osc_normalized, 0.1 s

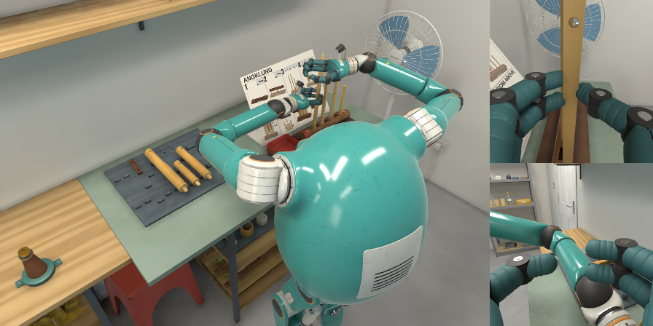R 384 -112 393, 8 100 1, 100 -8 1, 23, tips 0 -21 130, 12 20 130, -12 20 130. L 493 -246 223, 27 -95 -14, -96 -27 -1, 7, tips 0 12 144, 12 -12 146, -12 -12 146. Base. Camera -519 515 961, 69 -30 -66, -42 -91 -2

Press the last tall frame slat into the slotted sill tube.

[0.000, 0.000, 0.000, 0.000, 0.000, 0.000, 0.63, 0.000, 0.000, 0.000, 0.000, 0.000, 0.000, 0.000, 0.000, 0.000, 0.019, 0.004, 0.000, 0.000, 0.000, 0.000, 1.00, 0.000, 0.000, 0.000, 0.000, 0.000, 0.000, 0.000, 0.000, 0.000, 0.000, 0.000, 0.000]
